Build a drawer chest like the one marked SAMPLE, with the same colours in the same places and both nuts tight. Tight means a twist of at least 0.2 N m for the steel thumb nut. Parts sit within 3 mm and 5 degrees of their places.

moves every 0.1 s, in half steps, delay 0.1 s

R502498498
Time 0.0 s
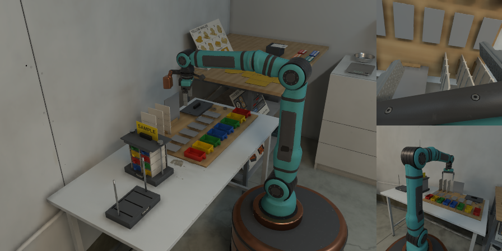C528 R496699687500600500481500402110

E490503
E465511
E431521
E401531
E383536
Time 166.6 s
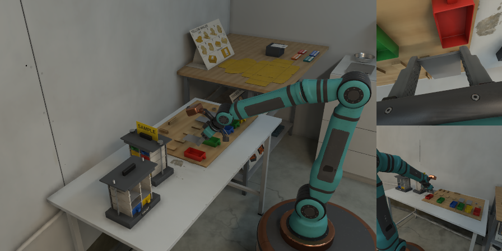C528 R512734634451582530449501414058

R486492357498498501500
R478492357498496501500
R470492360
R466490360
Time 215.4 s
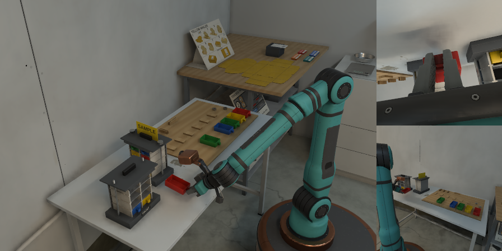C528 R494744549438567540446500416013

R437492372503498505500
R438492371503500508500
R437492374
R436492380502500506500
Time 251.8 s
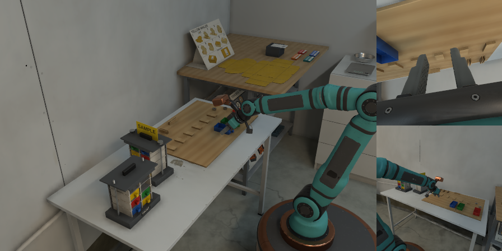C528 R545731662446577534446499416033

R576510622
R578510621
R579510623
R577510624
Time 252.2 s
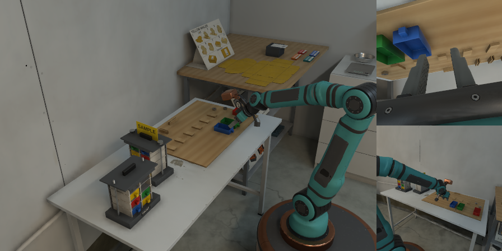C528 R558733683445577534446499416033

R577510624
R576512622
R576510622
R574512623
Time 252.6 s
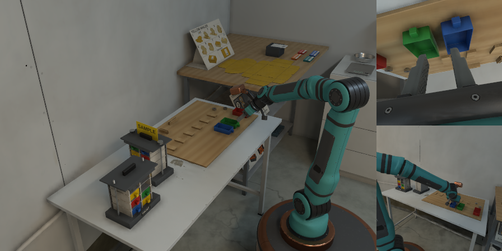C528 R571735704446576534446500416033

R574512623
R574514623
R573516622
R570516617
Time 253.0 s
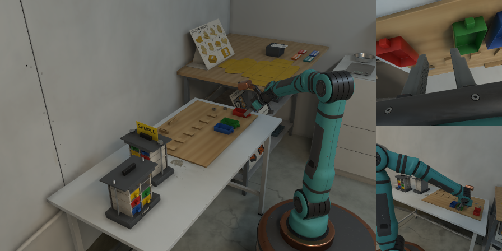C528 R583738725446577534446499416033

R560518601
R547520581
R526526552
R510530527
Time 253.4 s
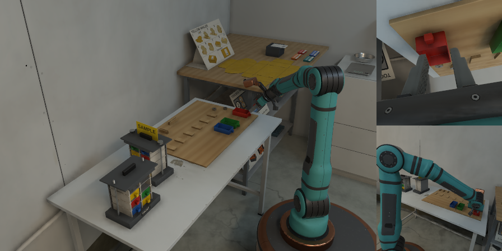C528 R592742741446577534446499416033

R499522510
hold
hold
hold
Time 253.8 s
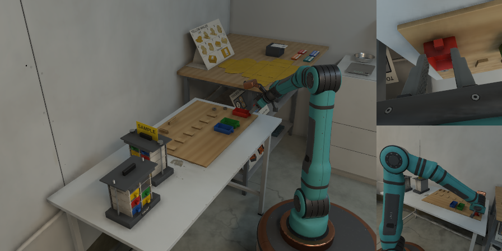C528 R592745742446577535446500416033

hold
hold
R501498497
R501498494
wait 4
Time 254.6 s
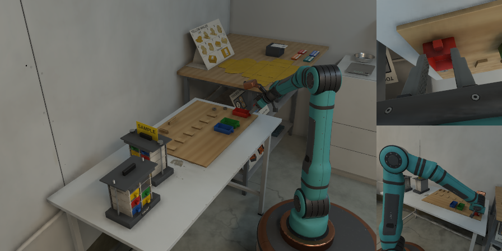C528 R592745742446577535446500416033

R496510500
R492524503
R487536506
R490536507
R493524504
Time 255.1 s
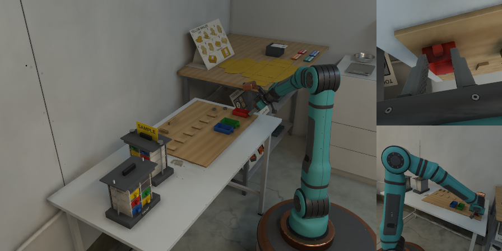C528 R590749742446577535446500416033

hold
hold
hold
R502496499500502500467
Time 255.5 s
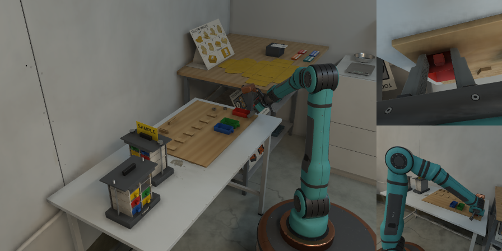C528 R589752743446577535446500416033

hold
hold
hold
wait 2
R499484496
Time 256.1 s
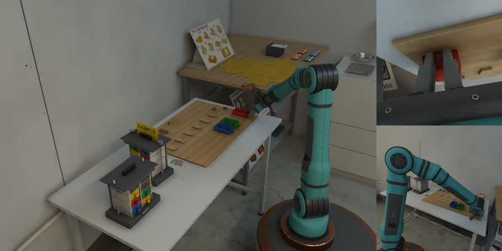C528 R589752743446577535445500416013

R495472489
R485458467
R472454439
R458452410
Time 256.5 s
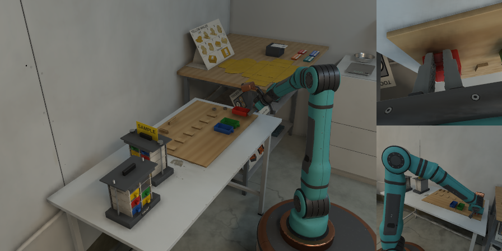C528 R587747739446577535445500416013

R448454393501498502500
R443458382
R443460377
R439462375
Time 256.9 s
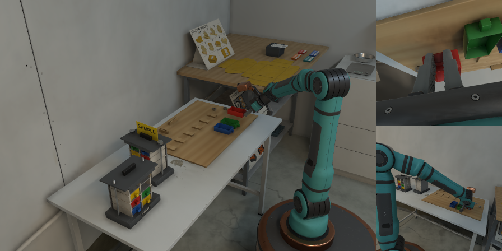C528 R578740720446576535445500416013

R440464375
R440466375
R441466374
R441468374
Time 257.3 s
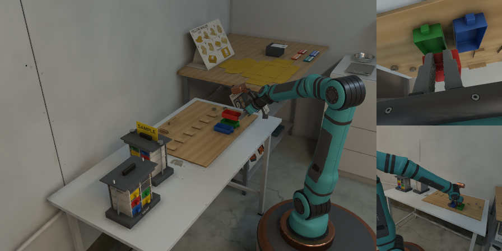C528 R567734698446577535445500416013

R440468375
R439470375
R440472375
R440474372
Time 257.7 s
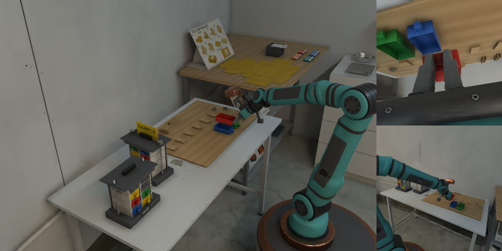C528 R557729677446577535445501416013

R440478372
R440484372
R440494372
R441506374
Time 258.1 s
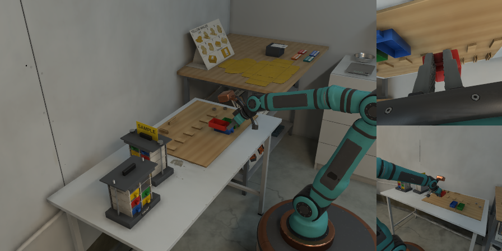C528 R546727655446576536445501416013

R443514377
R444518379
R443518377
R443514377
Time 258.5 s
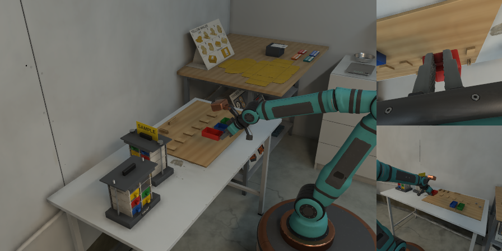C528 R536729634446576536445501416013

R442512375
R440508376499500503500
R439506375501500504500
R438504373502498506500
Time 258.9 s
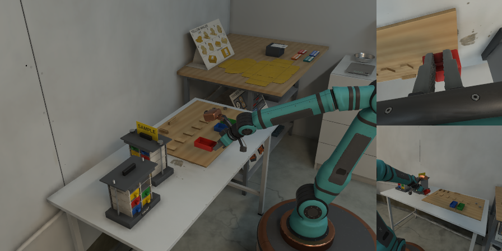C528 R526731613445575537445501417013

R438504371502498506500
R436504370502498506500
R436502370502498506500
R436502372503498505500
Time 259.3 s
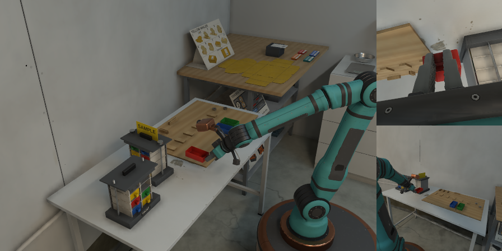C528 R516732591442573537446500416013

R436500372504498507500
R436500372504498507500
R436500372503498508500
R435500373503498508500
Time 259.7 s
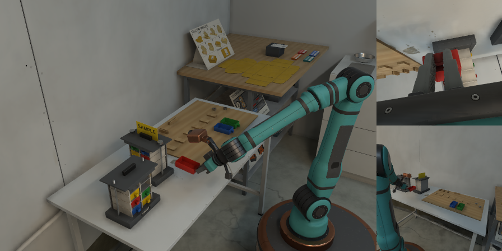C528 R505732570439569539446500416013

R435500373503500508500
R434498374504500507500
R434498374504500507500
R433498377504498507500
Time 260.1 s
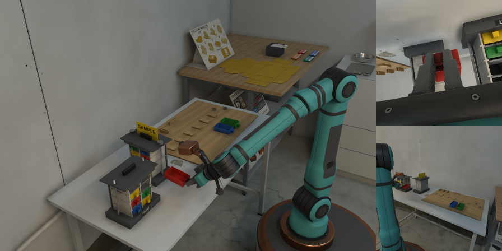C528 R494732548437566541446500416013

R434498378503498508500
R438498395503498508500
R445496417503498508500
R454496453
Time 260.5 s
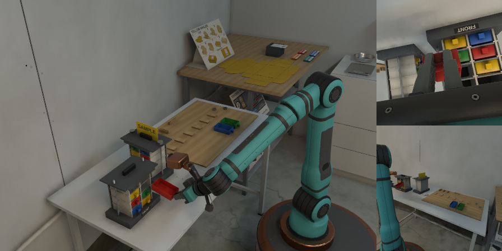C528 R482732529434562542447500415013

R462494484
R474496504
R485496507
hold
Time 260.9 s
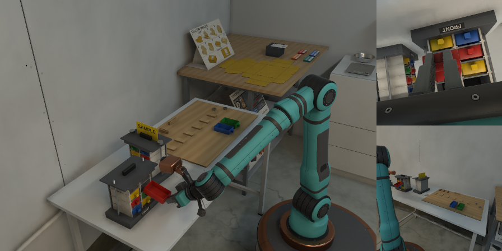C528 R477732527433562542447500415013

hold
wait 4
R503496505
hold
hold
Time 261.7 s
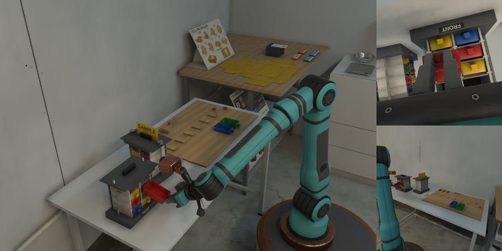C528 R477732527433561542447500415013

hold
R497500507
R492500510
R490504511
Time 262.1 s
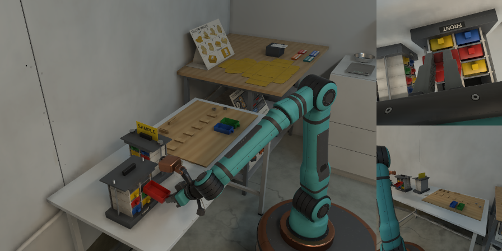C528 R476732528433561542447500415013

R494502509502500499500
R495496508499502494500
R493488507494500490500
R494486506494500490500
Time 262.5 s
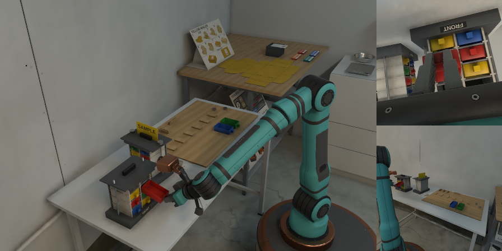C528 R475732529435564541447500415013

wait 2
R501498502
hold
R501496502499500498500
R498488504495500492500
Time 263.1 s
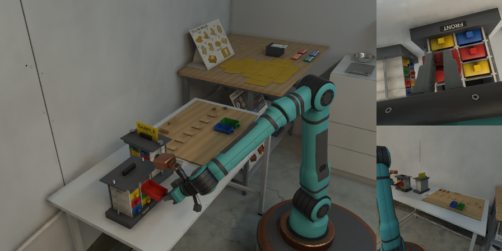C528 R474732530436566540447500415013

R491480508489500483500
R481474514486500478500
R471476521486500481500
R457482529
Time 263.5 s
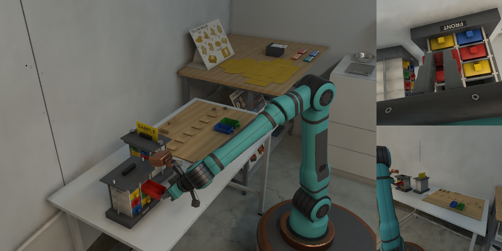C528 R472729531443574536447501415013

R446490538
R437494542
R437496542
R447496536
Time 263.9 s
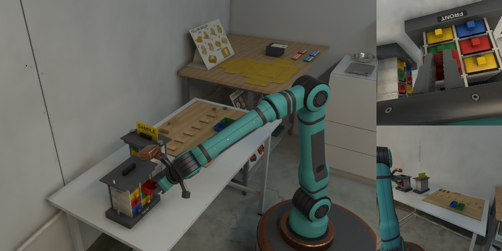C528 R462727537446577534447500415013

R463496528
R475494520
R484496512
hold
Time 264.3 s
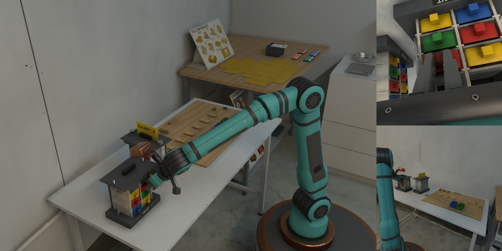C528 R455727542446577534447500415013

R498496504500500500517
hold
R501496502
hold
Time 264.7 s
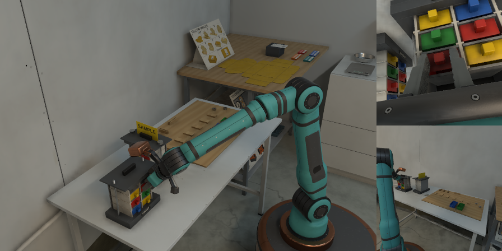C528 R454727542446577534447500415030

hold
hold
R516494495
R530492491
R552490500
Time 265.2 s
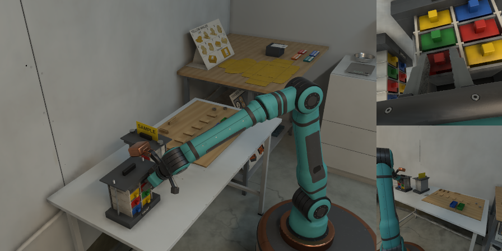C528 R456727541446577534447500415030

R569492520
R584494551
R594496578500500500503
R594500597
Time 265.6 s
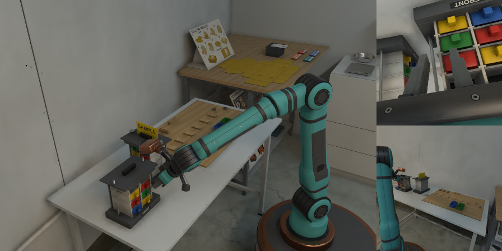C528 R469726548445577534447500415033

R593502607
R586502611
R584502612
R581502615
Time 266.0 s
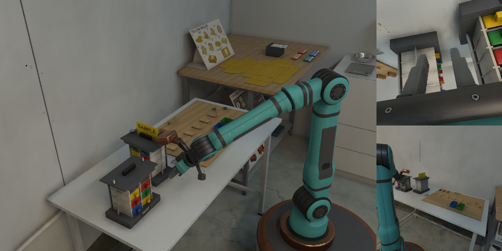C528 R484727566445577534447500415033

R581504615
R580504617
R577504617
R577502617
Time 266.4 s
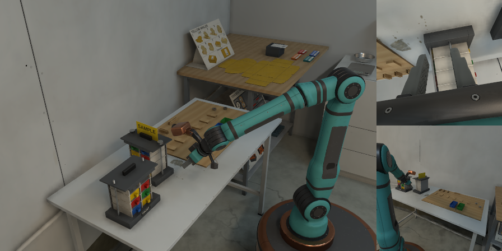C528 R497728586445577534447500415033

R577504617
R576504618
R576504618
R576502618
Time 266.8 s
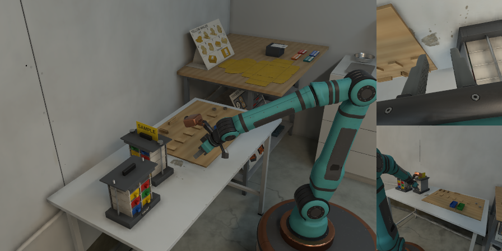C528 R510729606445577533447499415033

R578502619
R577500617
R577504617
R577506617
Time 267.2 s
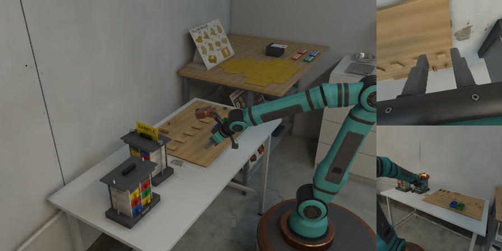C528 R523730626445577533447499415033

R577508617
R577510617
R575510618503502501500
R576512620504502502500
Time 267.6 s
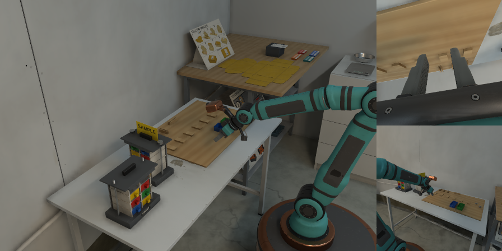C528 R536732646445577533447499415033

R575512621505502504500
R575512621506502506500
R574512622508502509500
R574512621509502511500
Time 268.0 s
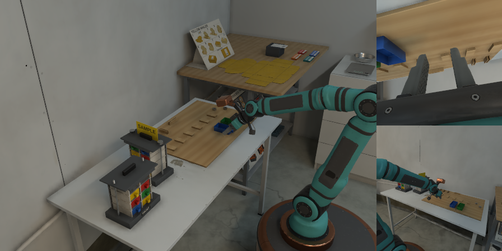C528 R548734667442574535447499415033

R574512621509502511500
R572514622509502511500
R571514621509502511500
R570516622509502511500
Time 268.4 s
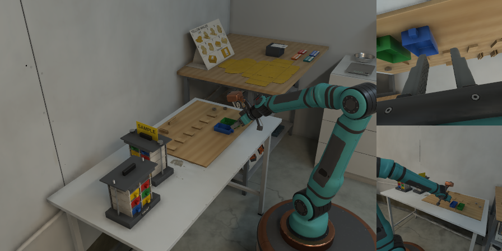C528 R560737687438568539447500415033

R567518616508502509500
R556520602505502508500
R543524582505502508500
R524526551
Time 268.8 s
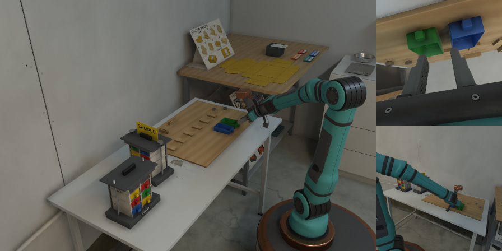C528 R570741705434563542446499416033

R508530528
R499522510
hold
hold
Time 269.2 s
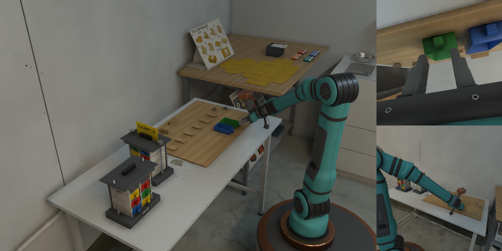C528 R571745709434561543446500416033

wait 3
R502496496
R501496494
hold
hold
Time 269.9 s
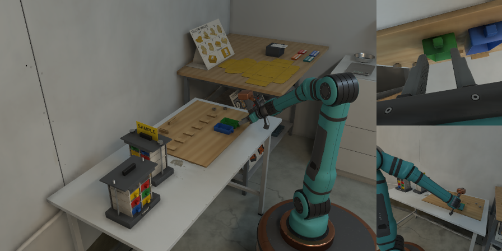C528 R571745709434561543446500416033

hold
R496512501
R491528504
R486540507500498500500
R488540508
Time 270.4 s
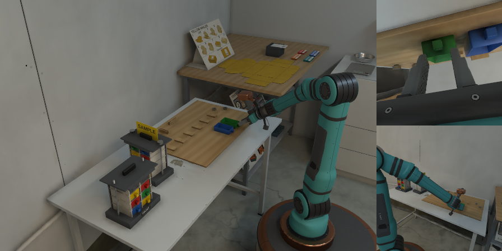C528 R570748709434561543446500416033

R492526505
hold
R499500498
hold
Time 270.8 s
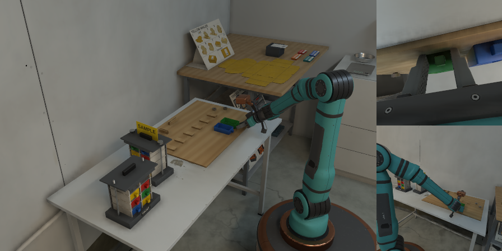C528 R568752710433561542446500416033

R501498497500500500467
hold
hold
hold
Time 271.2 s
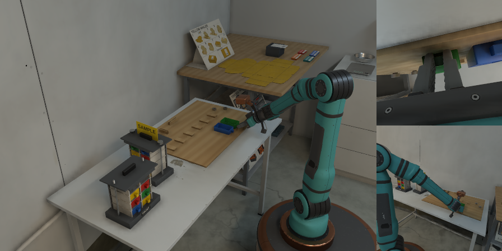C528 R568752710433561542446500416013

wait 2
R501482497
R500460493
R492426479
R485400462
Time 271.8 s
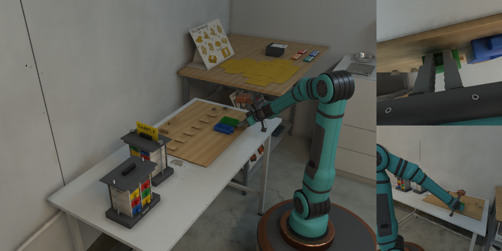C528 R568747709433562542446500416013

R472390442
R465394423
R456408405
R451418394
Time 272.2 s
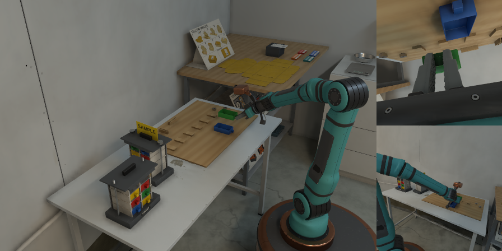C528 R562730697434562542446500416013

R447430389
R445438385
R445446381
R444452377
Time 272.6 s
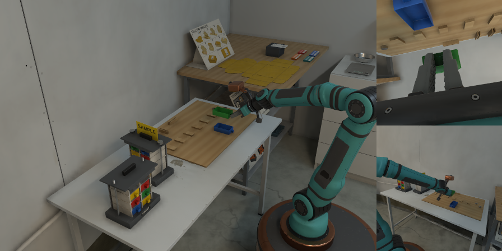C528 R553719678434562543446500416013

R444458377
R444462377
R444466377
R446470376
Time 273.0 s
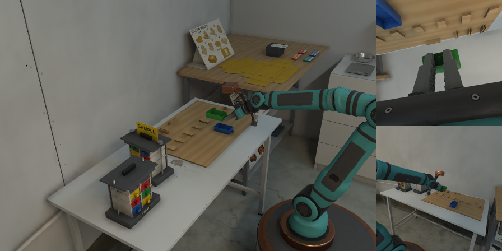C528 R543712657434562543446501416013

R448474379
R450476380
R453480380
R455486379
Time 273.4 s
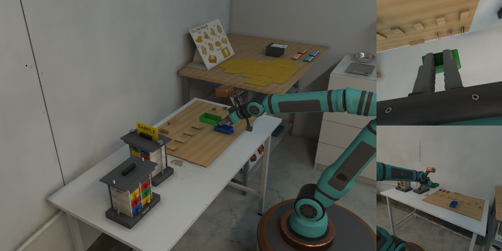C528 R534708637434561543446501416013

R457492378
R457500378
R458506377
R456510376
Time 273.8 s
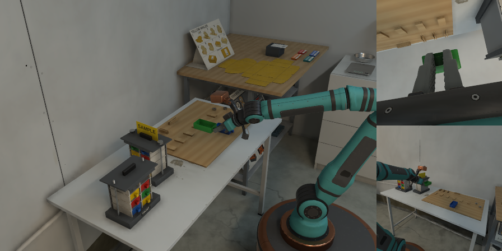C528 R527708616434561543446500416013

R455514375
R451516372499498498500
R449516369
R446516368
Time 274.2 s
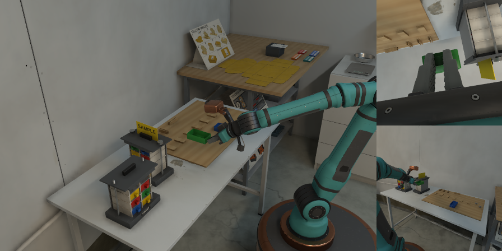C528 R519710594433561543446500416013

R445516369
R445514369500498500500
R444516372
R443514370
